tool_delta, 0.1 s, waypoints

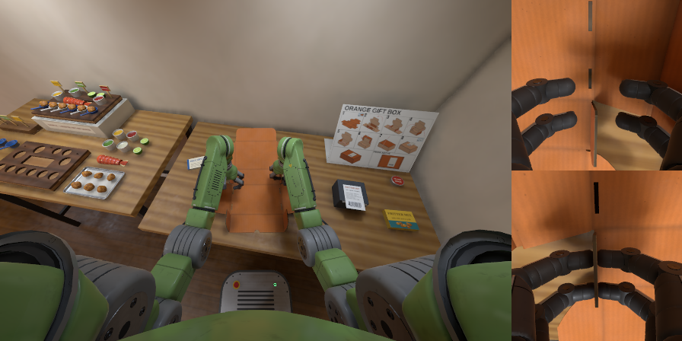R 120 682 455, 0 98 21, -100 0 0, 0, tips 18 -8 129, 18 7 130, -18 6 131, -18 -8 131. L -120 673 395, 0 100 0, -100 0 -1, 38, tips 18 27 131, 18 -27 131, -18 -27 131, -18 27 131. Base. Head 0 54. Camera 1601, 0 81 58, 100 0 0

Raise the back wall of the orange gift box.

R512500496500475499500t500514491i500476481m500475479r500525480 L501499500500500500501t500500500i500500500m500500500r500500500 B501500500 E502499
